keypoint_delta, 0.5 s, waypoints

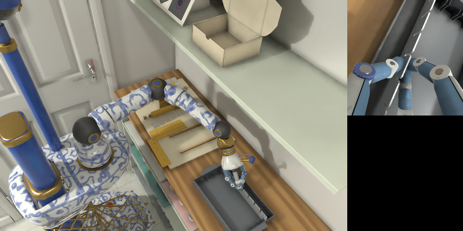R 255 1080 635, 30 78 -56, -86 -4 -51, 0, tips 0 -9 146, 5 4 147, -6 3 146. Base. Camera 1126, -1 72 70, 100 1 0

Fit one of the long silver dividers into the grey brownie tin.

R499500501507500504493499496t500494500i506503500m495503500 B500500500
